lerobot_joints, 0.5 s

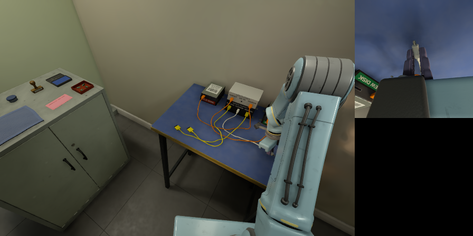R joints 14 41 -8 109 -24 44 117, 482 -198 35, -20 -17 -96, -67 74 0, 10. Torso joints 540. Base. Camera 21 192 679, 70 6 -71, 9 -100 0
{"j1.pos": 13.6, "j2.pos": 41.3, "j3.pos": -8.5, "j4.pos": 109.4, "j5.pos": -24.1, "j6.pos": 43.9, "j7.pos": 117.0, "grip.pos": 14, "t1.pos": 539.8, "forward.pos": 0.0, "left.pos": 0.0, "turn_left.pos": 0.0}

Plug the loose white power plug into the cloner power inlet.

{"j1.pos": 13.0, "j2.pos": 37.3, "j3.pos": -6.9, "j4.pos": 107.5, "j5.pos": -27.6, "j6.pos": 49.1, "j7.pos": 110.5, "grip.pos": 0, "t1.pos": 539.5, "forward.pos": 0.0, "left.pos": 0.0, "turn_left.pos": 0.0}
